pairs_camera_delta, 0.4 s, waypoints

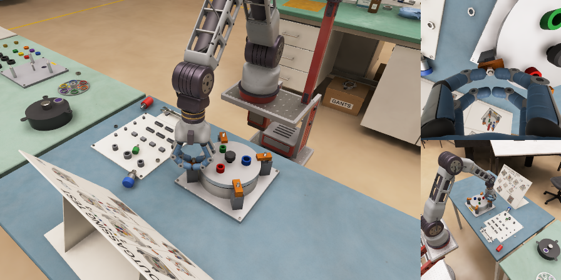R -49 71 806, -4 84 54, 100 8 -5, 12, tips 18 -14 131, 18 14 131, -18 9 130, -18 -8 130. Base. Camera 665, 2 -77 -64

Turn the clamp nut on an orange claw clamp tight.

position x=+11 y=+0 z=+3 rotation rx=+0.9 ry=-25.7 rz=-21.6 grip=-12 thumb thumb_x=+0 thumb_y=+7 thumb_z=-3 index index_x=+0 index_y=-9 index_z=-5 middle middle_x=+0 middle_y=-9 middle_z=-5 ring ring_x=+0 ring_y=+9 ring_z=-5 | base forward=+0 left=+0 turn_left=+0.0
